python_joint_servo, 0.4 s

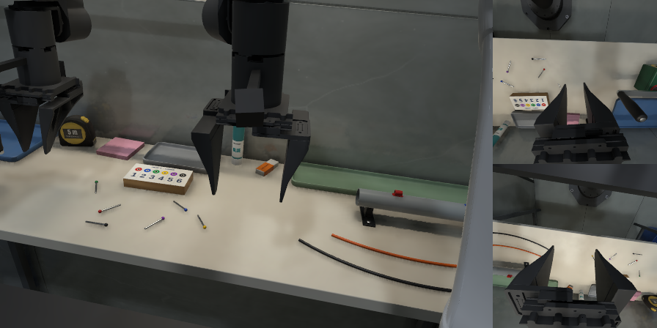R joints 37 15 94 73 91 35, 280 -104 162, -1 -4 -100, -4 100 -3, 75. L joints 8 22 94 66 91 16, 373 247 118, -2 2 -100, -13 99 2, 31. Camera -55 -148 382, 86 12 -49, 18 -98 7
right.servo_j([0.652, 0.253, 1.639, 1.282, 1.590, 0.616])
right.gripper.move(0.075)
left.servo_j([0.141, 0.387, 1.635, 1.147, 1.588, 0.271])
left.gripper.move(0.031)

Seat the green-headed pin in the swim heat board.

right.servo_j([0.392, 0.083, 1.747, 1.334, 1.572, 0.370])
left.servo_j([0.160, 0.669, 1.394, 1.097, 1.583, 0.409])
left.gripper.move(0.021)
